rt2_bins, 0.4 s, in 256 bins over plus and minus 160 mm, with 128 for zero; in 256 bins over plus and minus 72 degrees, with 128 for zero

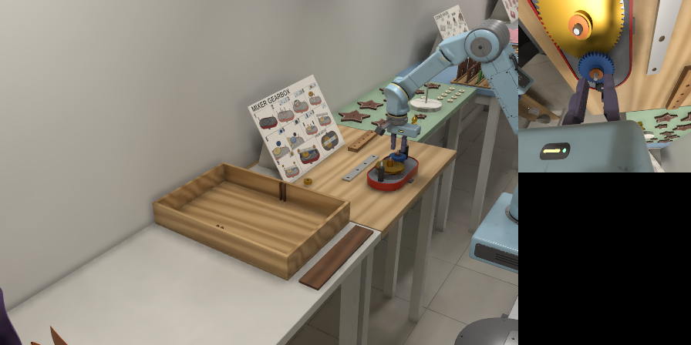R 522 10 953, 0 -1 -100, 100 1 0, 23. Base. Camera -121 1568 1702, 56 -70 -46, -79 -61 -4

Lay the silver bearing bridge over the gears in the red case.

0 174 139 135 128 129 128 125 128 128 128
